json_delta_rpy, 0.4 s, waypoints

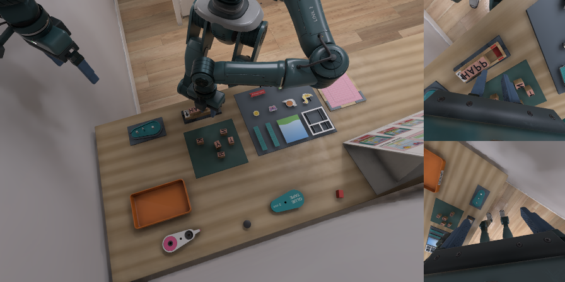R 567 -103 1104, 0 0 -100, 0 -100 0, 110. L 402 173 860, 0 0 -100, 1 100 0, 32. Base. Camera 707 397 1532, -30 -22 -93, -50 87 -4

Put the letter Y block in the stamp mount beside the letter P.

{"right": {"position": {"x": 0.1, "y": -0.1, "z": -0.1}}, "left": {"position": {"x": 24.6, "y": 25.8, "z": -0.1}, "rotation": {"roll": 0.3, "pitch": 0.1, "yaw": 44.7}}}
